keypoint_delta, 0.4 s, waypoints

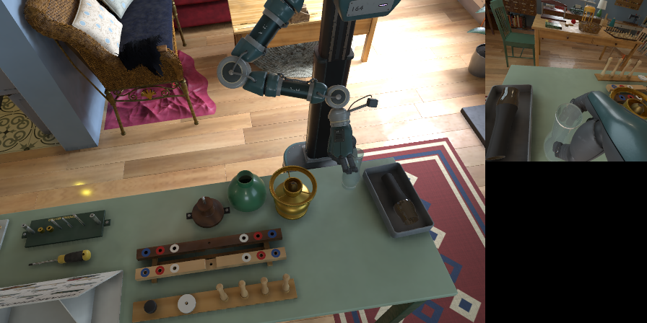R 282 933 653, 40 91 -14, -33 0 -94, 32, tips 15 21 124, 24 68 126, 6 68 125, -9 40 61, -21 40 55. Base. Camera 1067, -6 81 59, 100 8 0

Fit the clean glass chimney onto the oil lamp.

R495417497498498486507498512t502518496i499491498m500493497r500501496l500501497 B500499500
